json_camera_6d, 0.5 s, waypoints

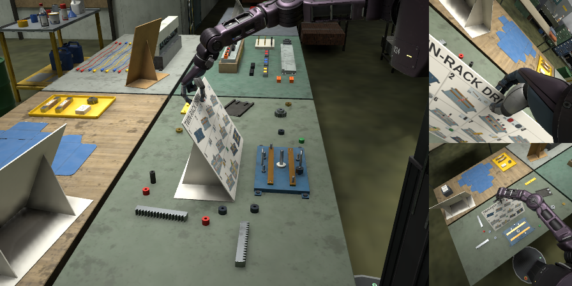R -61 -143 1325, 23 87 43, -96 14 23, 25, tips 13 20 104, 20 58 105, 5 58 105, -8 33 56, -18 33 50. Base. Camera 739, -2 -89 -46
{"arm": {"position": [-0.061, -0.143, 1.325], "rotation": [-0.138, 0.463, -0.876, -0.963, 0.143, 0.228], "gripper": 0.025, "thumb": [0.013, 0.020, 0.104], "index": [0.020, 0.058, 0.105], "middle": [0.005, 0.058, 0.105], "ring": [-0.008, 0.033, 0.056], "little": [-0.018, 0.033, 0.050]}, "base": [0.000, 0.000, 0.000]}

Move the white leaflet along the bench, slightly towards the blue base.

{"arm": {"position": [-0.062, -0.143, 1.325], "rotation": [-0.139, 0.463, -0.876, -0.964, 0.141, 0.227], "gripper": 0.011, "thumb": [0.013, 0.028, 0.104], "index": [0.020, 0.050, 0.105], "middle": [0.005, 0.050, 0.105], "ring": [-0.008, 0.033, 0.056], "little": [-0.017, 0.033, 0.050]}, "base": [0.000, 0.000, 0.000]}
